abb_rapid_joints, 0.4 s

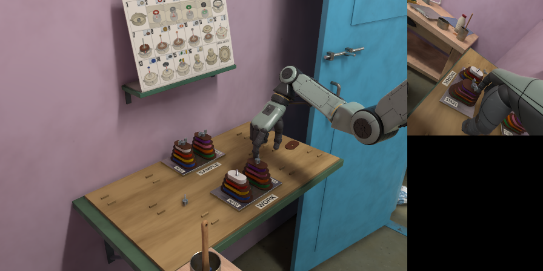R joints -5 31 72 38 -104 -88, 616 164 121, 0 0 -100, -21 98 0, 52, tips 19 9 149, 19 108 149, 8 52 89, -13 49 79. Torso joints 778. Base. Camera -330 842 777, 81 -37 -46, -43 -90 -2
MoveAbsJ [-4.6,30.8,71.9,38.1,-104.5,-87.9], vmax, fine, tool0;
g_MoveTo 52.3;
Set_thumb [19.3,8.8,148.8];
Set_index [18.5,108.1,149.0];
Set_middle [8.0,52.3,89.0];
Set_ring [-13.4,48.6,79.4];
Set_torso [778.2];
Set_base [0.0,0.0,0.0];

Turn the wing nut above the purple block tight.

MoveAbsJ [-4.8,25.6,80.6,38.6,-107.1,-85.7], vmax, fine, tool0;
g_MoveTo 49.4;
Set_thumb [19.1,8.8,148.8];
Set_index [18.5,102.1,150.0];
Set_middle [8.1,52.2,89.0];
Set_ring [-13.3,48.6,79.5];
Set_base [0.1,0.0,0.0];
